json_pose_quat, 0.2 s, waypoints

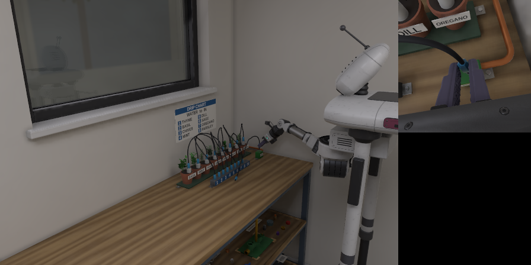R 853 -513 950, 70 0 -72, 0 -100 0, 13. Base. Camera -129 1343 1660, 60 -75 -28, -78 -62 -3
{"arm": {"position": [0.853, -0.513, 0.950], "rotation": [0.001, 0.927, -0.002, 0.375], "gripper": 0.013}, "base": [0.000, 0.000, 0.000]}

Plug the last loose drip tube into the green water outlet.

{"arm": {"position": [0.853, -0.513, 0.939], "rotation": [0.003, 0.925, -0.001, 0.380], "gripper": 0.000}}
